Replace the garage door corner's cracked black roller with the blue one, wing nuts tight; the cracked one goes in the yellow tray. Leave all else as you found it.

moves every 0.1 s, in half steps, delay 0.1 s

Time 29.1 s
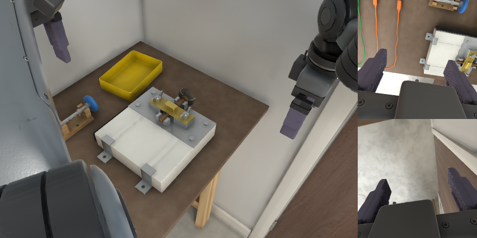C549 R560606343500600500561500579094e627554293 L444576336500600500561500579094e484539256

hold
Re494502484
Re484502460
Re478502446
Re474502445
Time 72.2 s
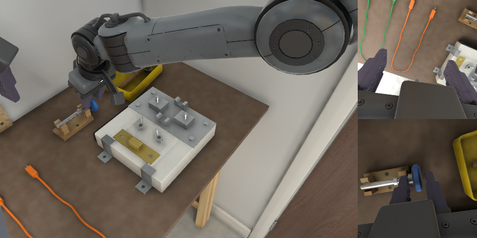C549 R446630375472593522561500579029e536544325 L434575311491599505544500590094e483552236

hold
hold
R500498500
R500492500
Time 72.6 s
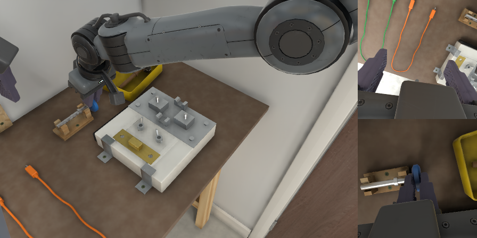C549 R446630375472593522561500579013e536544325 L434575311491599505544500590094e483552236

R500482500
R500472500
R504464499
R531456501497500495500
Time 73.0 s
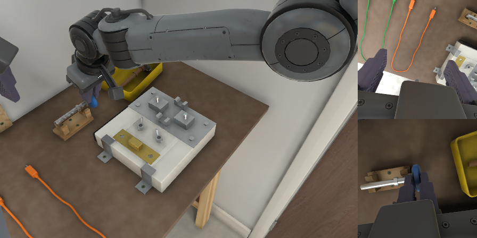C549 R447625375472593522561500579013e538546324 L434575311491599505544500590094e483552236

R562456501493500490500
R587462502489500487500
R599470504489500487500
R605478503489500487500
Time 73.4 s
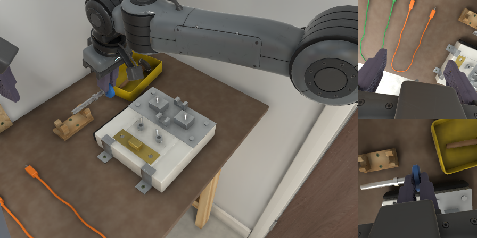C549 R461616376479596516561500579013e548553321 L434575311491599505544500590094e483552236

R607484504487500486500
R607488504488500484500
R607492504490500485500
R607500504490500485500
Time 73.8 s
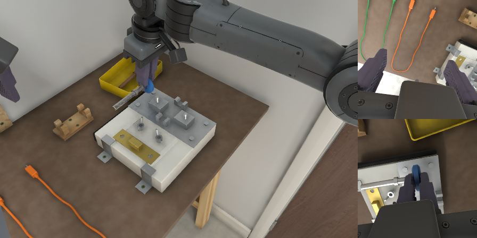C549 R484612376489599508561500579013e561559318 L434575311491599505544500590094e483552236

R603510503489500487500
R580522502491500489500
R552530500493500490500
R523520500
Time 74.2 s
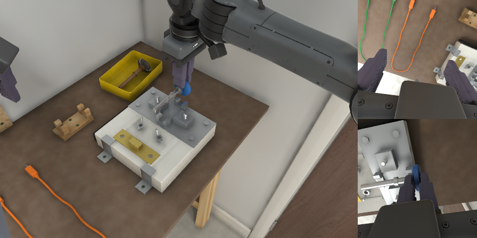C549 R504616377498600501561500579013e570562314 L434575311491600505544500590094e483552236

R506506502
hold
hold
R500508500
R500518500
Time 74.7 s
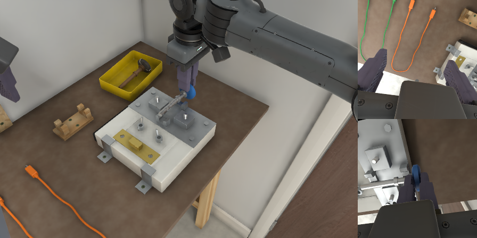C549 R506617377500600500561500579013e571562314 L434575311491599505544500590094e483552236

R500520500
R500516500
R500514500
R500512500
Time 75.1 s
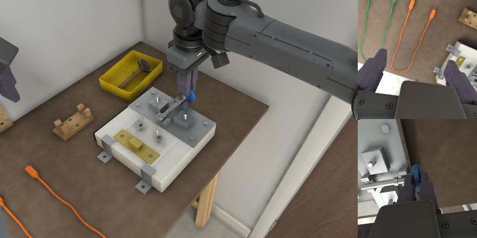C549 R506621377500600500561500579013e571562314 L434575311491599505544500590094e483552236

hold
hold
R500502500501500498518
hold
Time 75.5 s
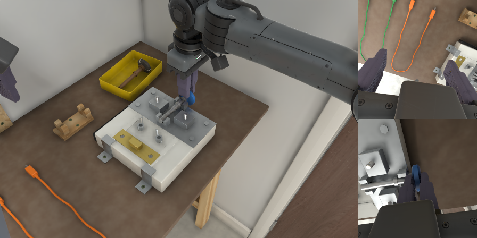C549 R506623377500600500561500579013e571562314 L434575311491599505544500590094e483552236

hold
R500502500
hold
hold
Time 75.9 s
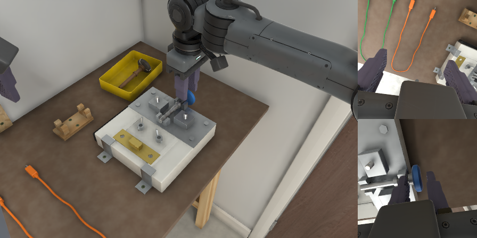C549 R506623377501600500561499579031e571562315 L434575311491599505544500590094e483553236

R500490500
R500474500
R489468487
R470478460
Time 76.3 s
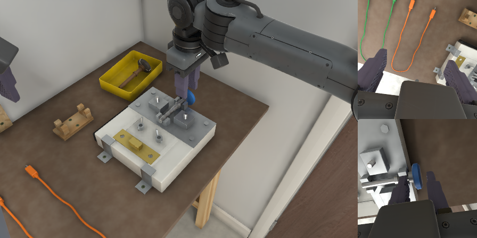C549 R506620377501600501561499579031e571562314 L434575311491599505544500590094e483552236

R453490439
R446498426
R443504423
R441508423499500502500
